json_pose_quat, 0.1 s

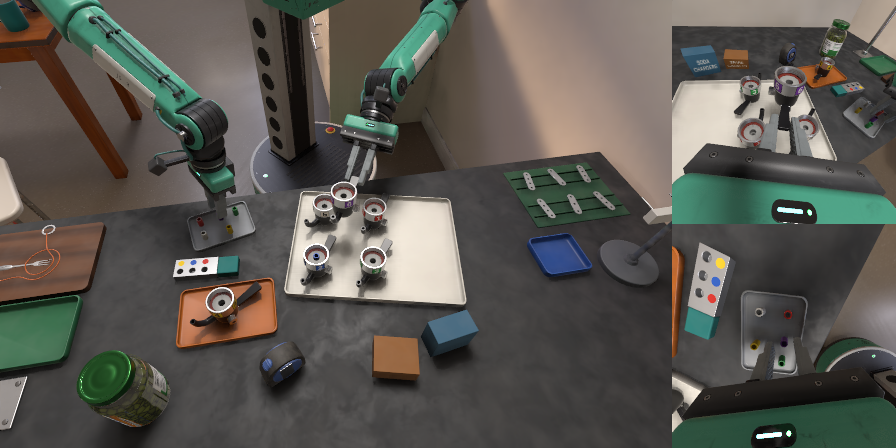R 363 -641 43, -2 -13 -99, -99 14 0, 28. L 574 -427 117, 31 -82 -49, -93 -36 0, 17. Camera 902 -853 655, -41 46 -79, 74 67 0
{"right": {"position": [0.363, -0.641, 0.043], "rotation": [0.049, 0.656, -0.752, 0.045], "gripper": 0.028}, "left": {"position": [0.574, -0.427, 0.117], "rotation": [0.287, 0.710, -0.489, 0.418], "gripper": 0.017}}

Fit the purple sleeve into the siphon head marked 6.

{"right": {"position": [0.363, -0.641, 0.036]}, "left": {"position": [0.573, -0.427, 0.117], "rotation": [0.287, 0.709, -0.489, 0.420], "gripper": 0.000}}
